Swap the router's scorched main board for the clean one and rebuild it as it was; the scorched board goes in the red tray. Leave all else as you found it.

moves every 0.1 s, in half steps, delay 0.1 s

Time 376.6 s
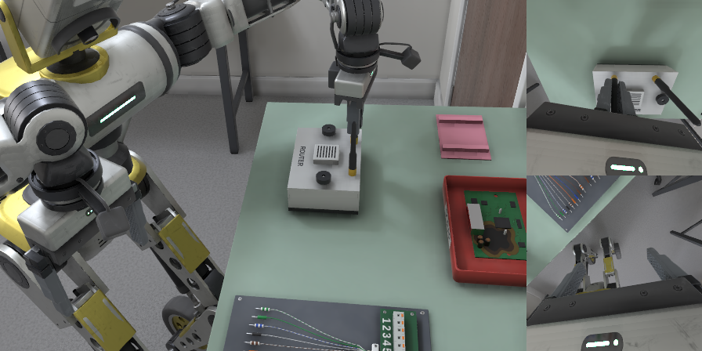C541 R443631361500600500443500418110e382596327 L528659460500600500455500411011e515616530

L498500501500562500500
L498500501500522500500
hold
hold
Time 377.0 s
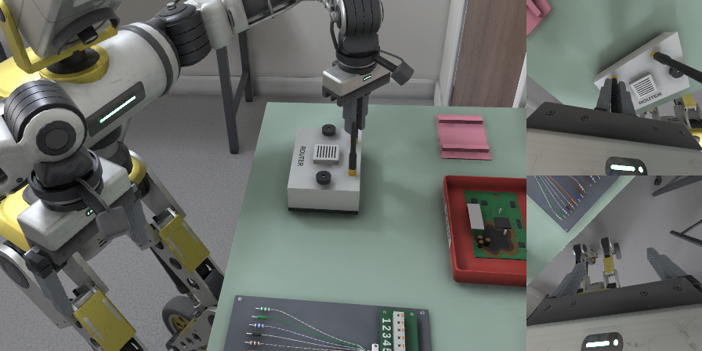C541 R443631361500600500443500418110e382596327 L528659460500600500418500442011e515617530

L498500501500498500512
hold
hold
L498500501500500500500
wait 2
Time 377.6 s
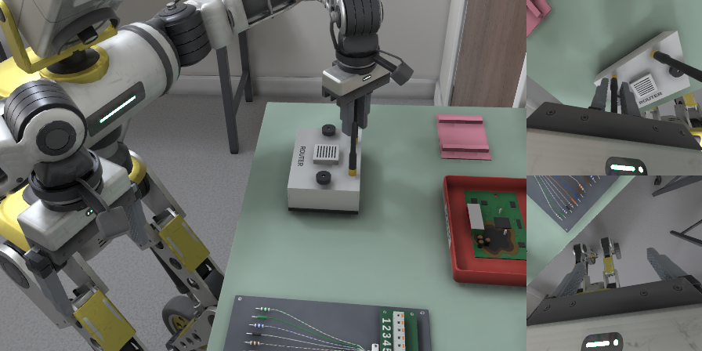C541 R443631361500600500443500418110e382596327 L528659460500600500418500443023e515617530

L500500500500492500500
L500500500500454500500e499496502
L500500500500414500500
L500500500500396500500
